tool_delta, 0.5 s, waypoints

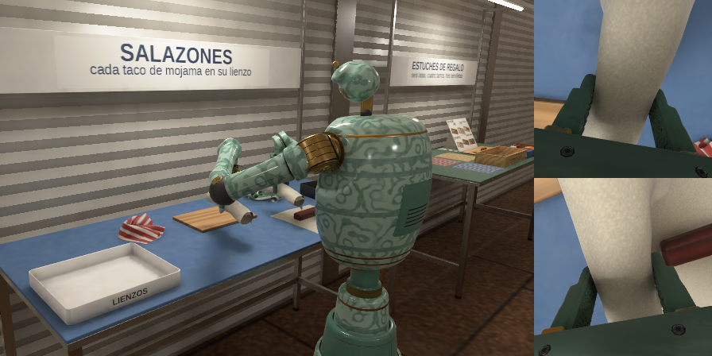R 70 505 1857, 0 100 0, 79 0 61, 50. L -135 504 1627, -1 100 0, -79 0 -62, 50. Base. Camera 643, 1 24 97, 100 -2 0

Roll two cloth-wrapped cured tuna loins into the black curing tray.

R500500499500500500496 L500501499500500500496 B500491499
